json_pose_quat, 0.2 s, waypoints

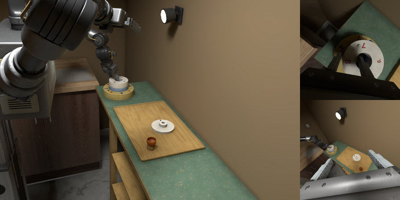R 396 -97 583, 57 66 -50, 78 -62 7, 110. L 450 592 102, 34 25 -91, 58 -82 0, 51. Base. Camera 254 -1030 797, 24 86 -46, 97 -23 6
{"right": {"position": [0.396, -0.097, 0.583], "rotation": [0.190, -0.772, -0.390, -0.465], "gripper": 0.110}, "left": {"position": [0.450, 0.592, 0.102], "rotation": [0.068, -0.930, -0.295, -0.206], "gripper": 0.051}, "base": [0.000, 0.000, 0.000]}

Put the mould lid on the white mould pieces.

{"right": {"position": [0.396, -0.097, 0.584]}, "left": {"position": [0.452, 0.587, 0.131], "rotation": [0.065, -0.934, -0.283, -0.207], "gripper": 0.060}}
